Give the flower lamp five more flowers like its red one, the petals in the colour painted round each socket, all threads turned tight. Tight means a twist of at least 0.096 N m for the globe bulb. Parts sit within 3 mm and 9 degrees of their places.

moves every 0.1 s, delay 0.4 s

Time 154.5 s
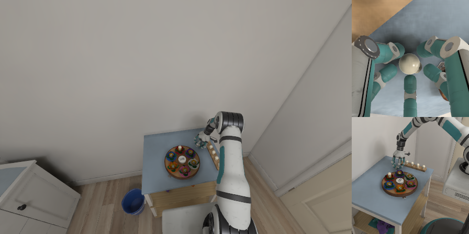C539 R553712415468594494407467484036t500475646i525492646m515521646r484522646l475492646e558585344

Rt500509500i490503500m494492500r506492500l510503500
Rt500504500i496502500m497496500r503496500l504501500
Rt500499500i495502500m499500499r500500499l505501500
Rt500503498i497501498m496496497r504496497l503501498
Rt500507497i492502496m493492495r507492495l508502496
Rt500508497i491503495m492490495r508490495l509503495
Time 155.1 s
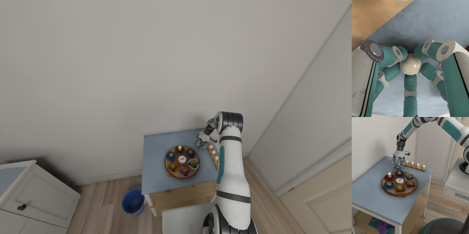C539 R553712415468594494407467484025t500481647i518494647m513517648r487517648l481494647e558585344

R501495500t500506497i491503495r508491495
R501491499500500499500m492492495
R499492499502500493500
R498495499503500487500r509493495
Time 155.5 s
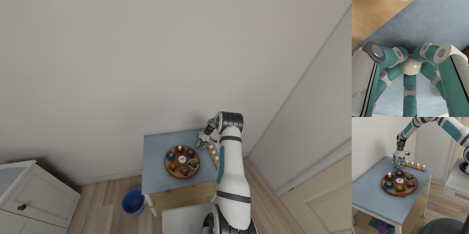C539 R553712415468594494407467484023t500482646i517495647m513516647r487516647l483495646e558585344

R497495499503500484500
R497496499503500483500
R497496501503500483500
R497496503503500483500
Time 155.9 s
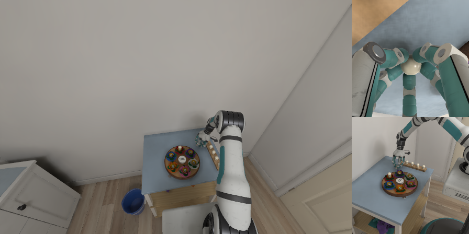C539 R552710415474597496405474483022t500483646i517495646m513515647r487515647l483495646e554581342

R497497504503500483500
R497498504503500483500t500505498i492501496m491493494l508501496
R497498504503500483500
R497498504503500483500
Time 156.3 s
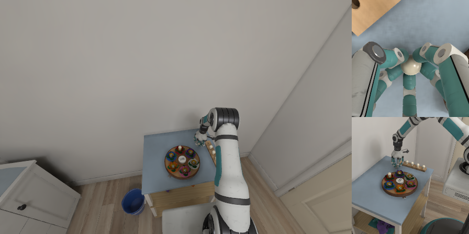C539 R552709415500600500402500483022t500483646i517495646m513515647r487515647l483495646e546576341

R497498504504500483500i492502496r510493495
R497499504504500483500
R497500504503500483500
R497501504503500484500
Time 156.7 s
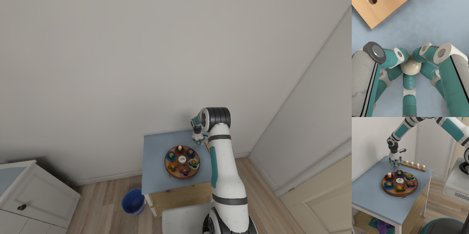C539 R552708418525597504405526483022t500482646i517495646m513515647r487515647l483494646e538577341

R498501504503500484500m491493495r511494494
R498501504503500483500
R498501502504500483500
R499501500504500483500
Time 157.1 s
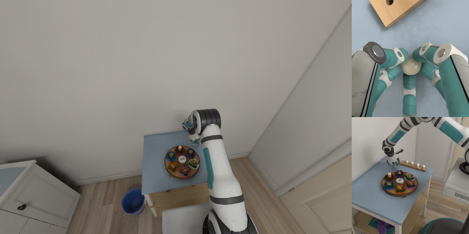C539 R551708420549587508415550485022t500482646i517495646m512515647r487515647l483494646e530582343

R499501499503500483500
R499502499503500484500
R500503499502500490500
R500503499i492501496m490493494l508501496
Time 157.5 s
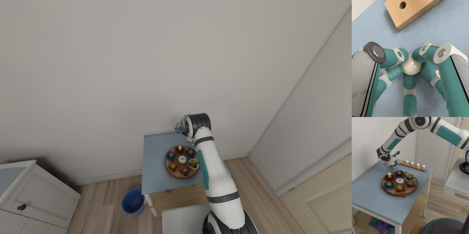C539 R550708422570571512430571488022t500482646i517495646m513515647r488515647l483494646e522591345

R501502499
hold
hold
Rt500503499i496501498m494497497r506496497l504500498
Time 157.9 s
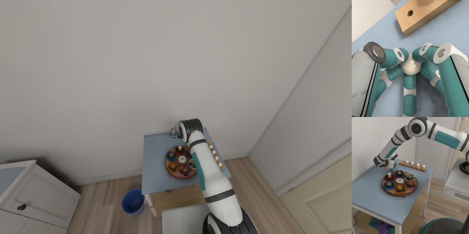C539 R550709422582556514445583490022t500482646i517495646m513515647r488515647l483494646e518598347

Rt500501500i499500500m499500500r501500500l501500500
Rt500499500i501500500m500501500r500501500l499500500
Rm501501500r499501500
Rt500499499i501500499l499500499
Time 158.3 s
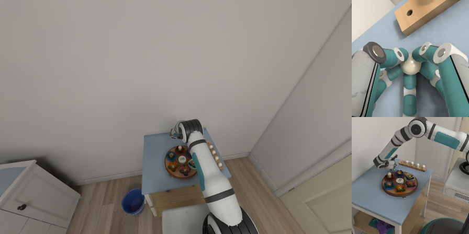C539 R550709422582556514445583490022t500482646i517494646m513515647r488515647l483494646e518599347

Rm501501500r499501500
Rt500496500i504499500m503504500r497504500l496499500
Rt500495500m502503500
hold
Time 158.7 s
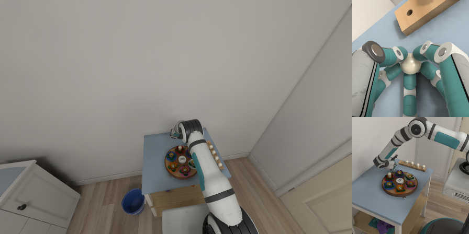C539 R550709422582556514445583490025t500480647i519493647m514516647r487516647l481494646e518599347

Rt500499500m500501500r500501500
R502499499500500503500m499501500l499500500
R503498499498500510500
R504497500497500516500
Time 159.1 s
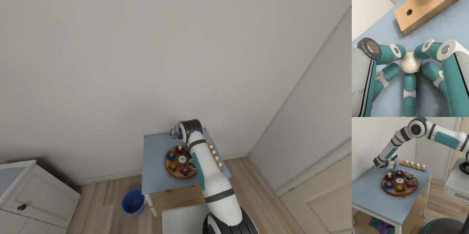C539 R550709422582556514445583490033t500475646i522492647m516519647r485519647l478493646e518599347

R505498500497500518500
R505499500497500518500
R504499500497500518500
R504499499496500519500
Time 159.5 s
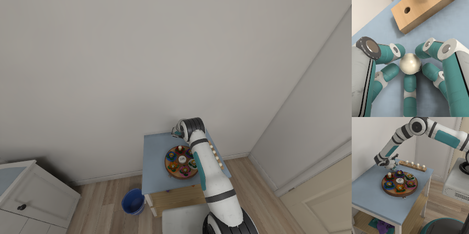C539 R550709422573567513434574488033t500476646i523492647m515520647r485520647l477493646e522593346

R504499500496500519500
R504500500497500518500
R504501500497500518500
R504501500497500518500
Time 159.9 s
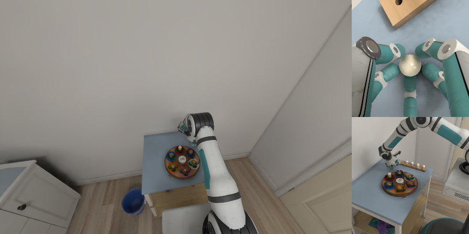C539 R551710422552585509416553485033t500476646i523492647m515520647r485520647l477493646e530585344

R504502500497500518500
R503503499496500518500
R502503499496500518500
R502501500498500515500
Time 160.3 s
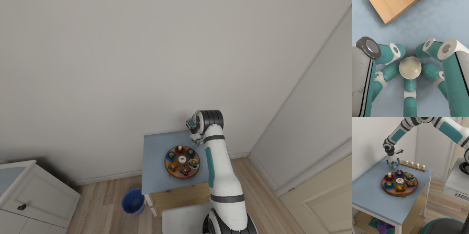C539 R552711422527596505405527483033t500476646i523492647m515520647r485520647l477493646e539582344

hold
R500499499500500502500
hold
hold
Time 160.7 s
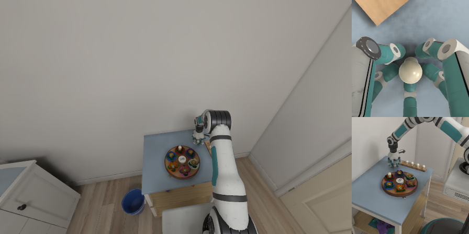C539 R552712422502600500402502483033t500476646i523492647m515520647r485520647l477493646e546583344

Rt500503500i497501500m498497500r503497499l503501500
Rt500505500i495502500m497496500r504495499l504501500
Ri495502500m497496500l504501500
Rt500505500i495502500m496496500r503496500l505501500
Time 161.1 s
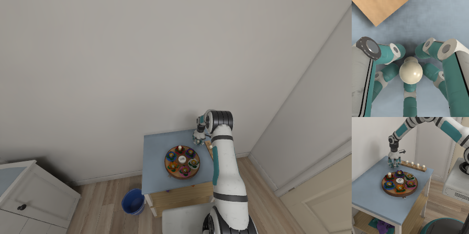C539 R552712422500600500402500483033t500476646i523492647m515520647r485520647l477493646e547583344

Rt500502500i498501499m498498499r501499500l503501500
Rt500503498i494502497m496495497r503496497l505502497
Rt500501500i499500500m499499500r501499500l501501500
Rt500501500i499500500m499499500r501499500l501501500
Rt500504499i495502498m497496498r503496498l505502498
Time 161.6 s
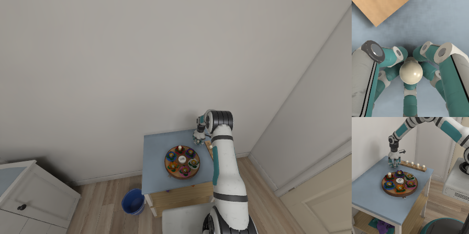C539 R552712422500600500402500483021t500482647i517494647m511515647r489515647l482494647e547583344

Rt500506497i492503495m495493495r505493495l509503495
R500497499t500505497r505494496
R500494499m496494496l507502496
R499487498500499500500i494502497r504495497
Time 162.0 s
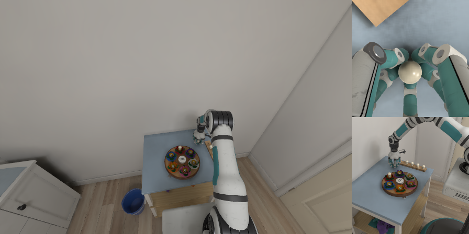C539 R552712422500600500402500483017t500483646i516495646m509513646r490513646l484495646e547583344

R497478494500498500500
R493472488500496500500
R488470480500494500500
R483472473500492500500
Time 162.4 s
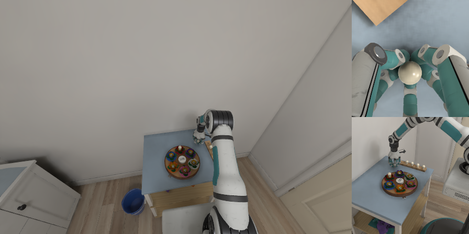C539 R552711422500600500402500483014t500485645i514496645m509512645r491512645l485495645e547582343

R479479467499489500500
R477488463499488500500
R476495462500488500500
R478500465500489500500
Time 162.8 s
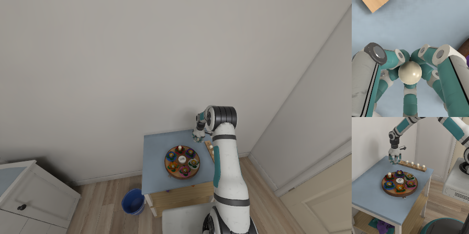C539 R547699416500600501403500475014t500485645i514495645m509512645r491512645l485495645e544569335

R482505471499491501500
R487509478499493501500
R492509486500496500500
R496506492500498500500
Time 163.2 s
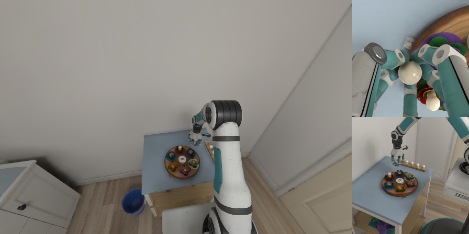C539 R537695400501600501409501458014t500485645i514495645m509512645r491512645l485495645e539559327

R498503496
hold
hold
hold
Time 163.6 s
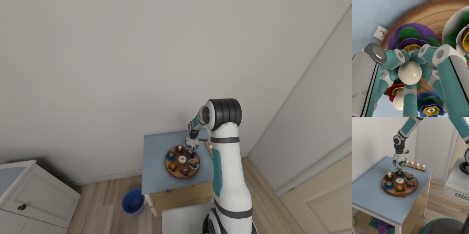C539 R531698392500600500413500450014t500485645i514495645m509512645r491512645l485495645e537558326

R502500500
R502501500
R502502500
R501503500
R501503499
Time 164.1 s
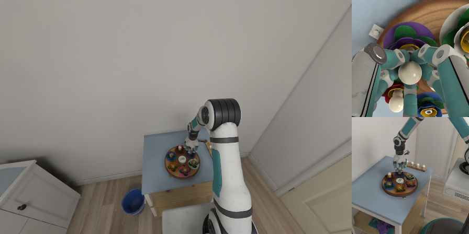C539 R531699391500600500413500450014t500485645i514495645m509512645r491512645l485495645e537558326

R501503499
R501503499
Ri493501497m496495497l506503497
hold
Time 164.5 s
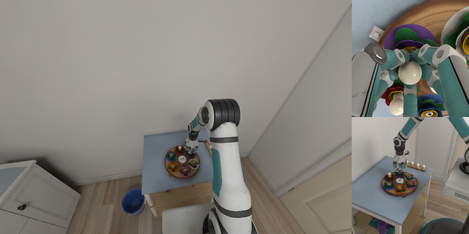C539 R531701392500600500413500450014t500485645i514495645m509512645r491512645l485495645e537559327

hold
Rt500502499i497501498m498497498r502497498l503501498
Rt500499500i500501500m500499500r500499500l501500500
Ri501500500m500501500r500501500l499500500
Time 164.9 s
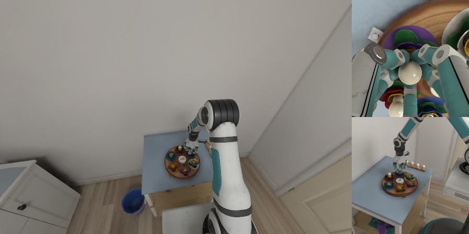C539 R532702392500600500413500450014t500485645i514495645m509512645r491512645l485495645e537560328

Rm501501500r500501500l499500500
Rt500499500i501499500r500501500
Rt500498500i502499500m501501500l499499500
Rt500495500i505498500m503504500r497504500l496498500
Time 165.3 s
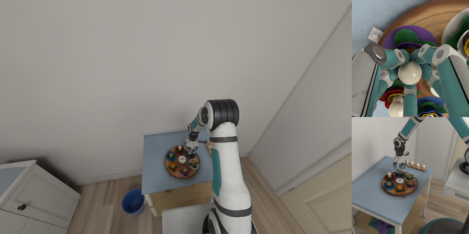C539 R531702392500600500413500450016t500484645i515495646m509513646r490513645l485495646e537560328

Rt500494500i507498500m504505500r495506499l494498500
Rt500494501i506498501m504505501r495506500l494498501
Ri504499501r497503501
Rr499501501
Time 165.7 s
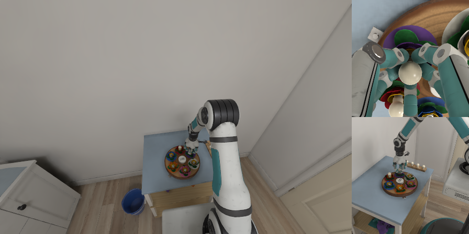C539 R531702392500600500413500450020t500482645i516495646m510514646r490515646l483495646e537560328

hold
R501498499i501500500l499500500
R501497499
R501497499
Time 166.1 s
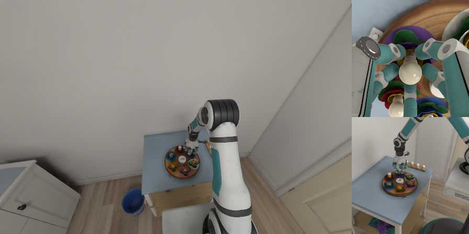C539 R532702392500600500413500450033t500476646i523493646m514520646r485520646l477493647e537560328

R500496499
R500494499
R501492499
R501493499
hold
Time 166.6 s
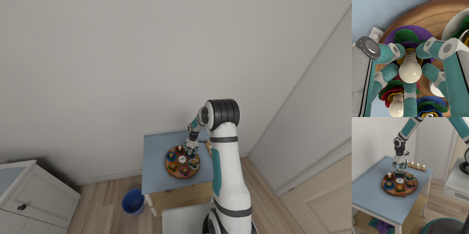C539 R532701392500600500413500450033t500475646i524493646m514520647r485520646l476493646e537559327

hold
R501499500
hold
Rt500503500i497501500m498497500r502498500l503501500
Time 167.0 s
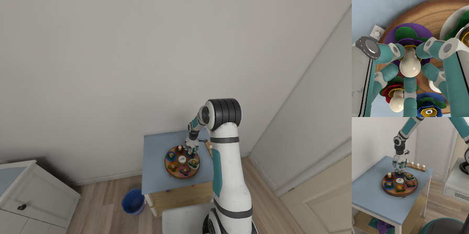C539 R531698391500600500413500450033t500475646i524493646m514520647r485520646l476493647e537558326

Rt500504500i496501500m497496500r504495500l505501500
Rt500504500i496501500m497496500r503497500
Rt500504500i496501500m497496500r501499500l505501500
Rt500504500i496501500m500500499r500501500l501500500
Rt500502500i498501500m499498499r501499499l501501499
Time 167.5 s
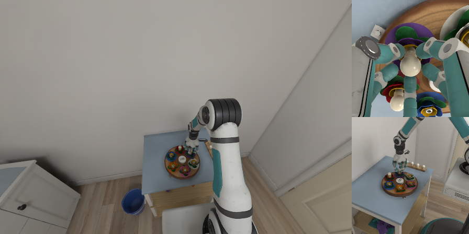C539 R532698392500600500413500450031t500477646i522493646m513519647r486519646l477493647e537558326

Rt500502499i496501498m496494497r504495498l506502497
Rt500505497i492503495m492490495r507490495l511504495
Rt500507495i489503493m491488492r508488493l513504493
Rt500507496m491489493r508490494
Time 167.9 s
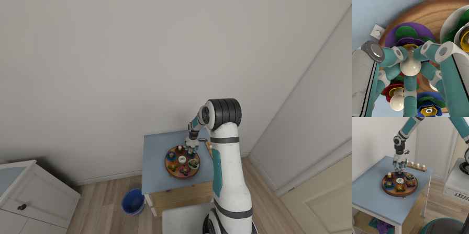C539 R532698392500600500413500450025t500481647i518494647m512517647r487518647l480494647e537558326

R501499499500511500500i491503495r507490494
R501499499500532500500
R501499499500546500500
R501499499500550500500i491504495
R501499499500550500500
R501500499500550500500
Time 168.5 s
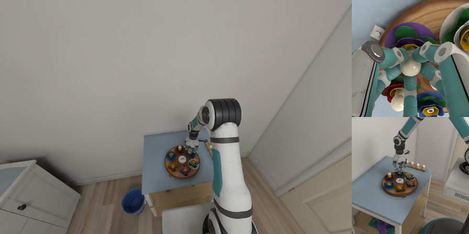C539 R531698392500600500407500462023t500482646i517494645m512516647r488516646l482494646e537558326

R501500499500551500500
R501500499500551500500
R501500499500550500500
R501500499500550500500
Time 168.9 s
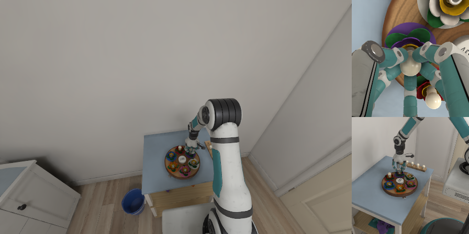C539 R531698391500600500407500537023t500482646i517494645m512516647r488516646l482494646e537558326

R501500499500550500500
R501500499500551500500
R501500499500551500500
R501500499500550500500
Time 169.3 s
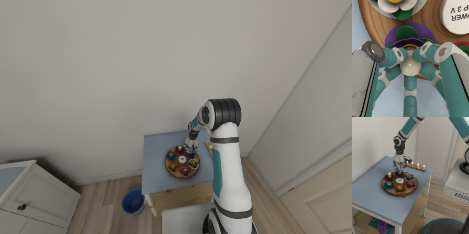C539 R531698391500600500459500591023t500482646i517494645m512516647r488516646l482494646e537558326

R501500499500550500500
R501500499500551500500
R501500499500551501500
R502500499500550501500
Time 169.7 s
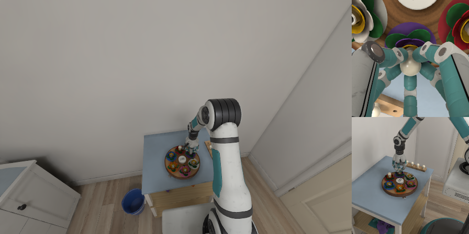C539 R531698391500600500535500594023t500482646i517494646m512515647r488516646l482493646e537558326

R502500499500550500500
R501501499500550500500
R501501499500550500500m490491493l511505494
R501500499500551500500
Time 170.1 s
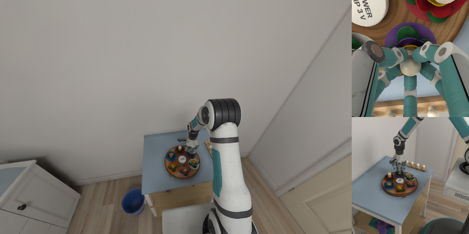C539 R531699392499600500591500542023t500482646i517494646m512515647r488516646l482493646e537558326

R501501499500551500500
R501501499500550500500
R501501499500550500500
R501501499500550500500
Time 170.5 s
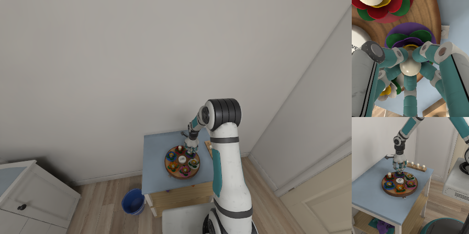C539 R531699392500600500594500467022t500482646i517494646m512515646r488516646l482493646e537558326

R501501499499539501500
R501501499500518501500
R501501499500504500500
hold
